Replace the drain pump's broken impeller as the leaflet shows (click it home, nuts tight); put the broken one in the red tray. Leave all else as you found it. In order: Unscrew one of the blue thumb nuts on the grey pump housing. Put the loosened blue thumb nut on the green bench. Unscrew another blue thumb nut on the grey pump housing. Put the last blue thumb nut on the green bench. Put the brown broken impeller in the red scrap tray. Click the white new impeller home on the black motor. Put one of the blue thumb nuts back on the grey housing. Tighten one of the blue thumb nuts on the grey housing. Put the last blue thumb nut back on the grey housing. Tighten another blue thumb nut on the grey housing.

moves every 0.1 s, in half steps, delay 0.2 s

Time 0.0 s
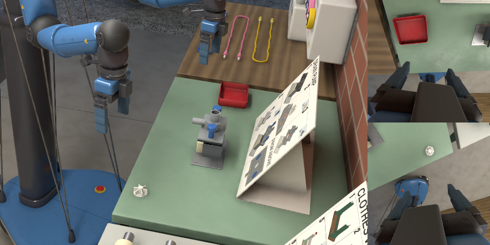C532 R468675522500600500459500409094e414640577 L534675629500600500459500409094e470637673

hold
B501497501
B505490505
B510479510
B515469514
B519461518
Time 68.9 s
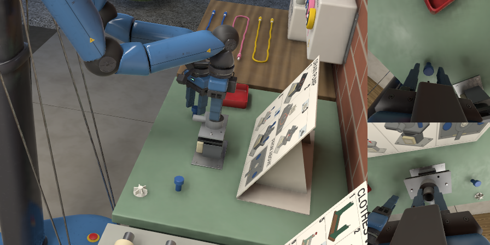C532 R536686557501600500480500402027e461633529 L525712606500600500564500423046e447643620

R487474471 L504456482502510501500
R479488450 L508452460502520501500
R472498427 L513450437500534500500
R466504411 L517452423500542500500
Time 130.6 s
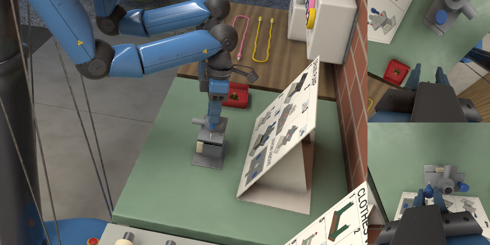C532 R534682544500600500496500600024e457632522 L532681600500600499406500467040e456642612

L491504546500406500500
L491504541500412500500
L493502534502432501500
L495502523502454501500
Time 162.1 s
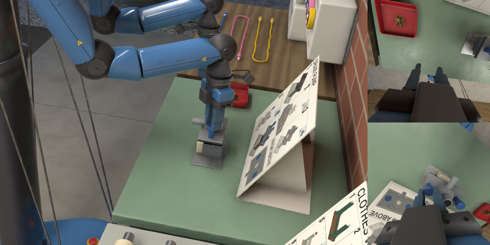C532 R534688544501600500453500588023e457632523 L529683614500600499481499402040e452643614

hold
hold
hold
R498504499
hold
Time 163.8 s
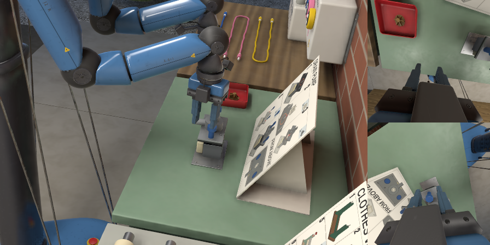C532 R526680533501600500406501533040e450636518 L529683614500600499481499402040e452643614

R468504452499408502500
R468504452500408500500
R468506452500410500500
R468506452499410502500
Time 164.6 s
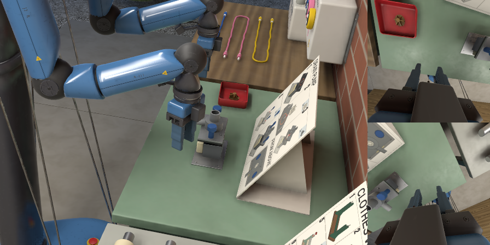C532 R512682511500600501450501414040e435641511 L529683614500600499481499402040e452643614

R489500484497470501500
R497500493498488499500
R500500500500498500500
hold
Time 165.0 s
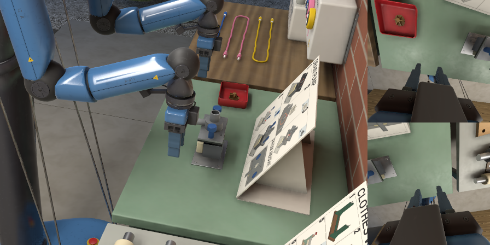C532 R509682506500600500481500402040e431642510 L529683614500600499481499402040e452643614

hold
hold
hold
hold
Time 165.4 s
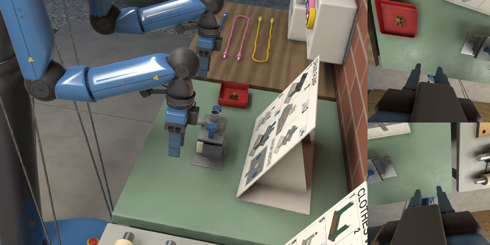C532 R509682506500600500481500402040e431642510 L529683614500600499481499402040e452643614

R500500500
hold
hold
hold
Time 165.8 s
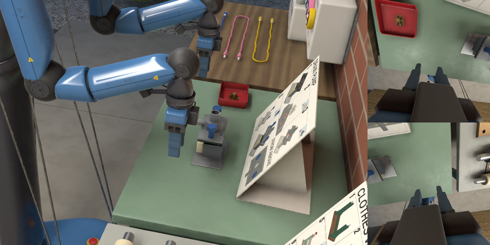C532 R509682506500600500481500402040e431642510 L529683614500600499481499402040e452643614

done
